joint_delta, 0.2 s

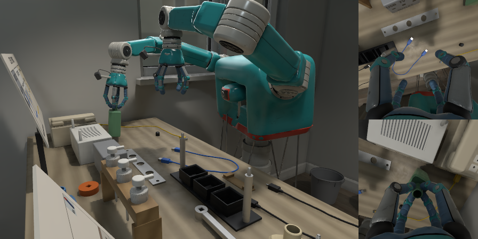R joints 114 28 -99 57 118 -71 145, 608 -45 150, 16 13 -98, -11 -98 -15, 16, tips 0 -16 123, 14 0 123, 0 13 122, -15 0 123. L joints 110 59 -70 108 -67 97 32, 416 160 236, 4 0 -100, 73 -68 3, 84, tips 0 52 124, 45 0 124, 0 -45 124, -45 0 124. Torso joints 299. Base. Camera 551 941 351, -20 -94 -27, -98 21 -1

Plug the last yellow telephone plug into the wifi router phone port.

R485528505496493494469485t500509496i486500492m500488494r513500493 L515468472522488472699482t500491500i488500500m500512500r512500500 B500500500
